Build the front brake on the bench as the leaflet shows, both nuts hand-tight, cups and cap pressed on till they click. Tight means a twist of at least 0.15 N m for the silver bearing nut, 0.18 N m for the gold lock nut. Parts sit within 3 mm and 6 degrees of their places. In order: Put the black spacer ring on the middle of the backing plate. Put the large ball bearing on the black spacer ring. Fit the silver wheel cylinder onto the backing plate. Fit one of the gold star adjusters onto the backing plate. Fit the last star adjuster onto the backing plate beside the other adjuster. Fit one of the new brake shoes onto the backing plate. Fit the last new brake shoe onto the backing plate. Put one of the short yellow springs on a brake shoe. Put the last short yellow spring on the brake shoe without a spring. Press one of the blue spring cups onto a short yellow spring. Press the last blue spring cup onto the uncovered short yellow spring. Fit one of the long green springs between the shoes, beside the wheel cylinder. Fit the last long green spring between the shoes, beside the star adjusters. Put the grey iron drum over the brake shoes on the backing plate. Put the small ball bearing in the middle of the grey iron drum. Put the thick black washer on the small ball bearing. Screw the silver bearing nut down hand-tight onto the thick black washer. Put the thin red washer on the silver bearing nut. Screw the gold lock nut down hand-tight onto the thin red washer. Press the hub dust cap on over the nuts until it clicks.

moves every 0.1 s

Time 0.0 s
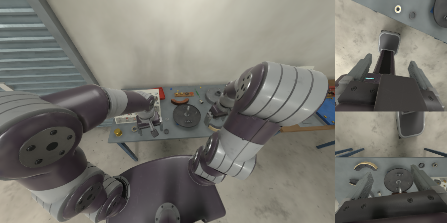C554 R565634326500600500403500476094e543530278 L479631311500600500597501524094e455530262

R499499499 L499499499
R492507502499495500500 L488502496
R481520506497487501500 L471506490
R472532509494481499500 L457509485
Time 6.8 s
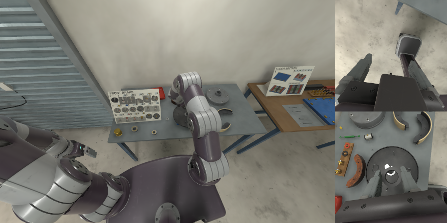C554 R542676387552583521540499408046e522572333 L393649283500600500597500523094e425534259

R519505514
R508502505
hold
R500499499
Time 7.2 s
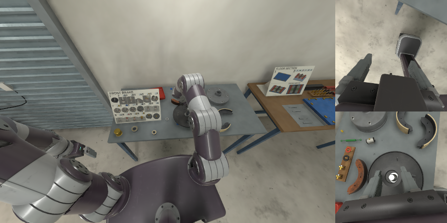C554 R547677391552582522540500408046e525575335 L393649282500600500597500523094e425534259

hold
hold
hold
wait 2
R500499498
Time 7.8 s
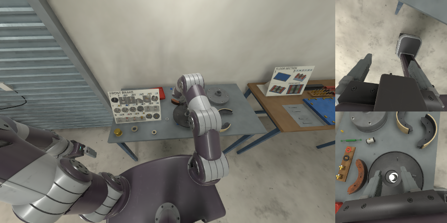C554 R547677391552582522540500408046e525575336 L394649282500600500597500523094e425534259

hold
hold
hold
R500503500
R500507501
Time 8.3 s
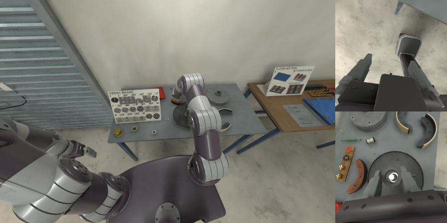C554 R547677391552582522540500408046e525575336 L394649282500600500597500523094e425534260

R500510501
R500512500
R500519499
R500525499
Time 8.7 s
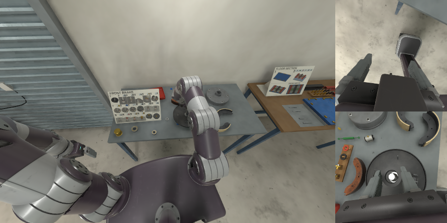C554 R547683392552582522540500408046e525580338 L394649282500600500597500523094e425534259

R500529499
R500529499
R500529499
R500529499
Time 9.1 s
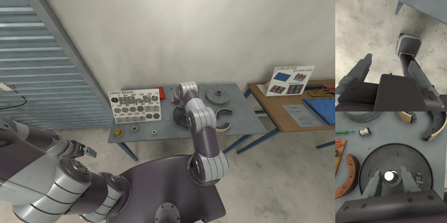C554 R547697392552583522540499408046e524591340 L394649282500600500597500523094e425534259

R500529499
R500527499
R500519499
R500509499500499500500
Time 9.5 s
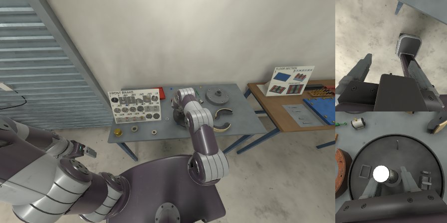C554 R547708391552582522540499408046e524601342 L394649282500600500597500523094e425534259

R500502499
hold
hold
hold
R500499499500500500514
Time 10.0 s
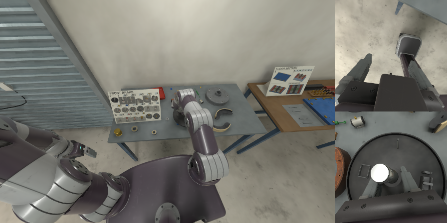C554 R547709392552582522540499408046e524602342 L394649282500600500597500523094e425534259

R500499499500500500508
hold
R501499499
R501496499
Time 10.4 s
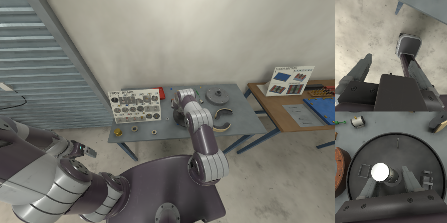C554 R547709392552582522540499408054e524602342 L394649282500600500597500523094e425534259

R501490499
R501480499
R501467499
R501459498
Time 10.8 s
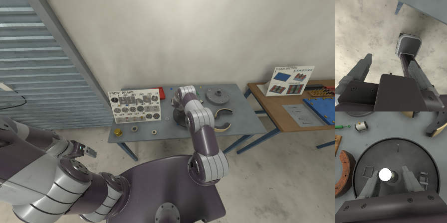C554 R547701392552582522541499409054e524594341 L394649282500600500597500523094e425534259

R500456498
R500457498
R501456499
R504459492
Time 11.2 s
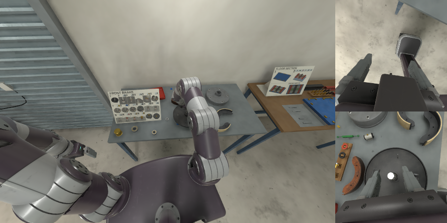C554 R547683392552582523541500409054e525579337 L394649282500600500597500523094e425534260

R509465480
R513467468499502502500
R515466460497503505500e514456476
R515465456495505510500e519452474 Le500500500
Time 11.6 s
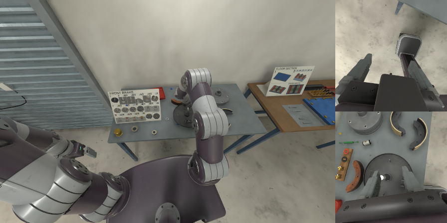C554 R551669380549584521539500408054e529563328 L394650282500600500597500523094e424534260

R515465455493507514500e523454469
R514469452492508518500e526460463
R514472450493509519500e527464462
R515479448493509519500e525470464
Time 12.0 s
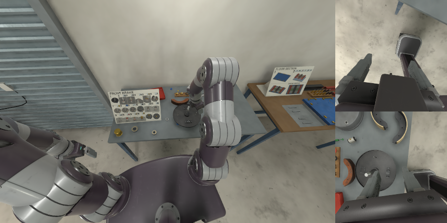C554 R556656362530595510530500405054e538546313 L393650283500600500597500523094e424534260

R516484446494508520500e526476465 Le503502499
R516490445495507519500e524482467
R517495444495507517500e521487469
R516498448497505513500e517491474
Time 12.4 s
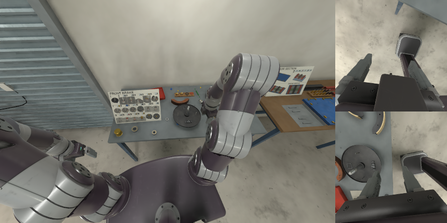C554 R563651339505600502519501402054e548537299 L393650283500600500597500523094e425535260

R515500455498503506500e511493477
R511500468e505495484
R505500484e502498493
Re501500499
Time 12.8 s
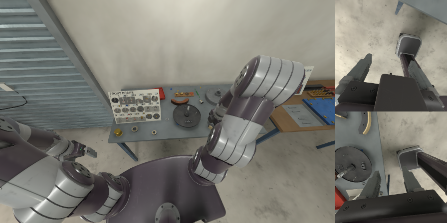C554 R567651327500600501516501401054e550535292 L393650283500600500597500523094e425535260

hold
hold
hold
hold
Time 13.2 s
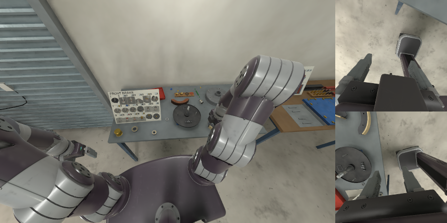C554 R567651326500600500516500401054e550535292 L393650283500600500597500523094e425535260

B503499495
B507498486
B512497476
R501500502 B517496466
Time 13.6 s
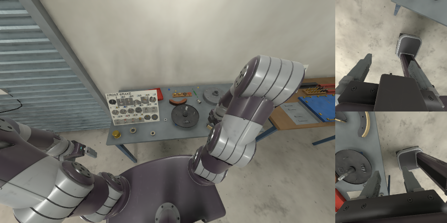C554 R567651327500600500516500401054e551535293 L393650283500600500597500523094e425535263

B523495456
B527494447
B530492440
B534491432
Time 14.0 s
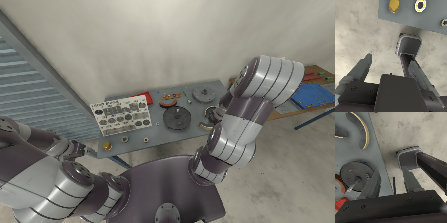C554 R567651326500600500516500401054e551535292 L394651283500600500597500523094e425535260

B537490427
B539489422
B540489420
B541489417
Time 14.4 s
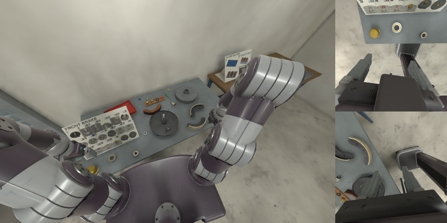C554 R567651326500600500516500401054e551535292 L394651283500600500597500523094e425535260

B542488417
B541488418
B541488418
B539489422
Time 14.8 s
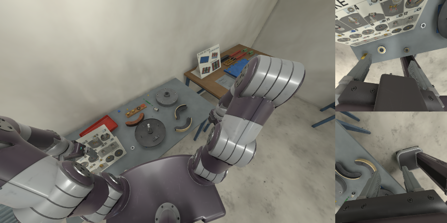C554 R567651326500600500516500401054e552535292 L394651283500600500597500523094e426535264

B537490426
B533491433
B530492440
B527493447
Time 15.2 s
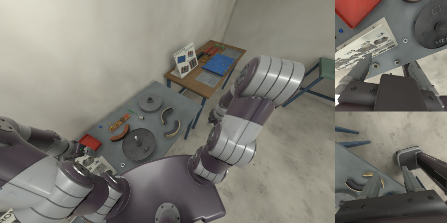C554 R567651326500600500516500401054e552535291 L394651282500600500597500523094e426535262

B523495455
B518496465
B512497475
B507498486
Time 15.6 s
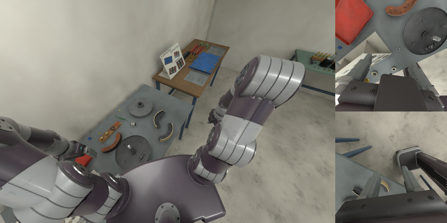C554 R567651326500600500516500401054e551535291 L393650282500600500597500523094e425535259

hold
hold
hold
hold
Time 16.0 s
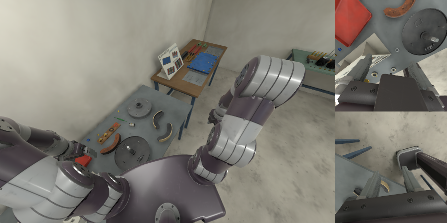C554 R567651326500600500516500401054e550535292 L393650283500600500597500523094e425535260

hold
hold
hold
hold
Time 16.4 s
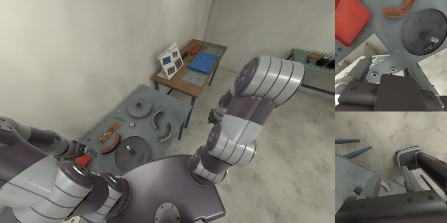C554 R567651326500600500516500401054e550535292 L393650283500600500597500523094e425535260

L510509492499500498500
L517520484497501497500
L513528470493501498500
L505531457490501500494
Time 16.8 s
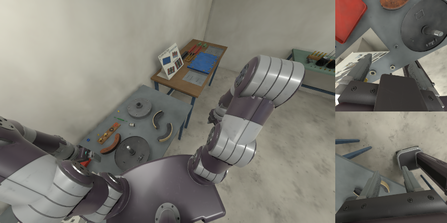C554 R567651326500600500516500401054e550535292 L398656278503600497597498523094e421537262

L500532451489501500500
L498532450490501499495
L497532450490501499500
L498531450490501499496
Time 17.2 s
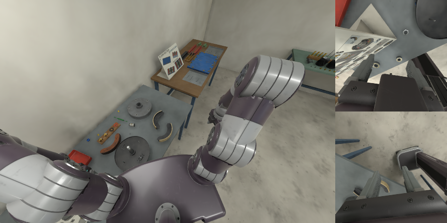C554 R567651326500600500516500401054e551535292 L398672256505598482598499521083e409547260

L498531449490501499500
L498530450490501499495
L498530450490502500500
L497530450490502500500
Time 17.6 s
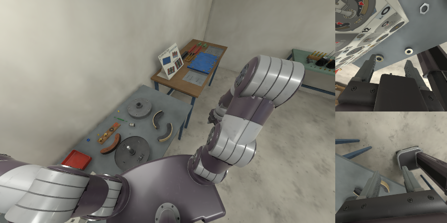C554 R567651326500600500516500401054e551535292 L397686235508595470598498520074e402562251

L497529451490501500500
L497530450490501500500
L496530450490502500500
L497530449490502499503
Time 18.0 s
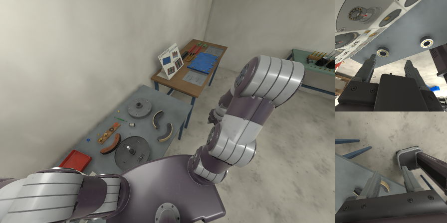C554 R567651326500600500516500401054e551535292 L396699215509590458598499518074e399578240

L497529450489501500500
L498528451489501500495
Re501500500 L498525456491501500500e495535475
L498521464493502500500
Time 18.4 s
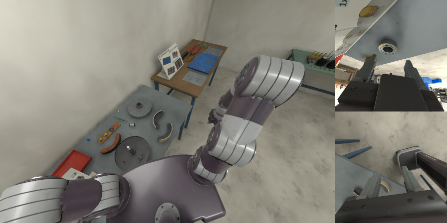C554 R567651326500600500516500401054e551535292 L395712196510584447599499517072e397594229

L498512478495501500500
hold
hold
hold
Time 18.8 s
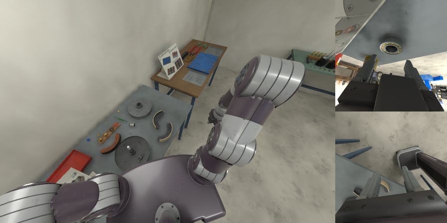C554 R567651326500600500516500401054e551535292 L395715190510582444599499516072e397598226

hold
hold
hold
hold
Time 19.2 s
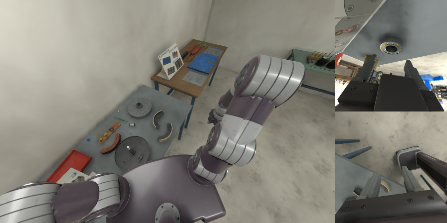C554 R567651326500600500516500401054e551535292 L395715190509582444599500516072e397598226

L499500500
hold
L499500500
hold
hold
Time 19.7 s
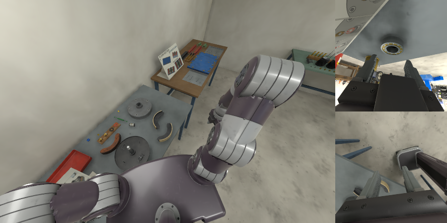C554 R567651326500600500516500401054e551535292 L394715190509582444599500516072e396599226

hold
L499512504
L498524506499500501500
L498522505
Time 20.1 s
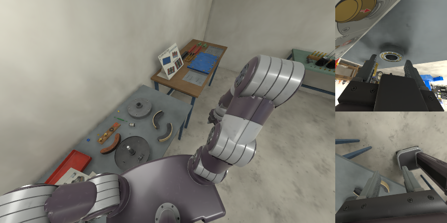C554 R567651326500600500516500401054e550535292 L394721192509582443599500516072e395604227

L499511502
L500503501
hold
hold
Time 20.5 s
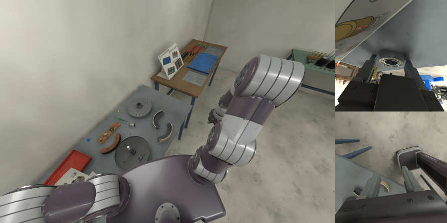C554 R567651326500600500516500401054e551535292 L393723192509582443599501516072e395607227

L500500500500501500470
L500500500
hold
hold
L500498500
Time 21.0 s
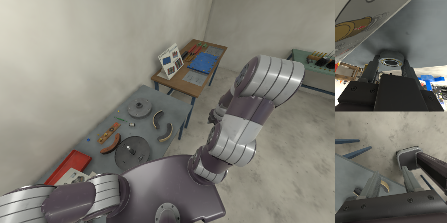C554 R567651326500600500516500401054e551535292 L393723192508582443599500515057e395607227

L501494500
L501487500
L501475500
L501467501
